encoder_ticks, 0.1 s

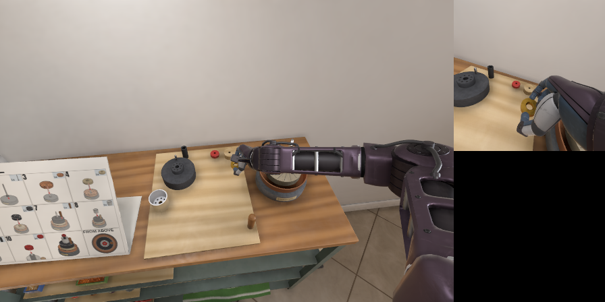R joints 72 45 -102 103 28 -44 106, 542 -89 125, 7 42 -90, 99 -16 1, 16, tips 14 18 91, 14 58 92, 5 37 56, -8 35 50, -18 34 45. Torso joints 806. Base. Camera 130 -12 665, 66 -8 -75, -13 -99 0
2870,2558,893,3220,2366,1553,3251,16,14,18,91,14,58,92,5,37,56,-8,35,50,-18,34,45,806,0,0,2048

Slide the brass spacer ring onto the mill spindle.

2932,2594,912,3229,2451,1508,3234,12,14,20,91,15,53,90,6,37,56,-8,35,50,-18,34,45,806,0,0,2048
